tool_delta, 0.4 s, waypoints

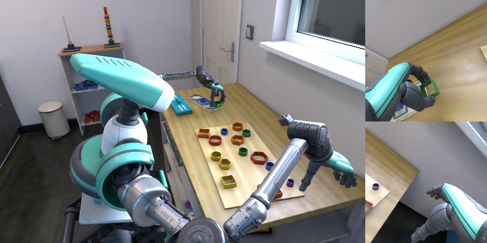R 359 502 505, 0 100 0, 97 0 25, 96, tips 15 -12 123, 21 106 124, 4 106 125, -13 107 122, -28 104 102. L 170 620 1283, 0 100 -1, -83 -1 -55, 37, tips 15 -21 125, 23 -74 126, 6 -72 125, -10 -40 64, -21 -39 58. Base. Camera 696, -2 50 87, 100 5 0

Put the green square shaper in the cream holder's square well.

R500500500 L357472500500499502485t500497500i500500500m500502500r500500500l500500500 B500500500
